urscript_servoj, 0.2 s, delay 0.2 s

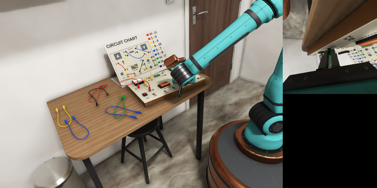R joints -80 -9 135 -53 79 127, 301 347 814, 73 -33 -60, 41 91 0, 10. Base. Camera -513 671 1298, 85 -8 -52, -18 -97 -15
servoj([-1.3896, -0.1494, 2.3496, -0.9190, 1.3739, 2.2187])
rq_move(232)
set_base([0.000, 0.000, 0.0000])

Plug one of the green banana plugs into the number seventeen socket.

servoj([-1.3931, -0.1475, 2.3468, -0.9214, 1.3841, 2.2171])
rq_move(208)
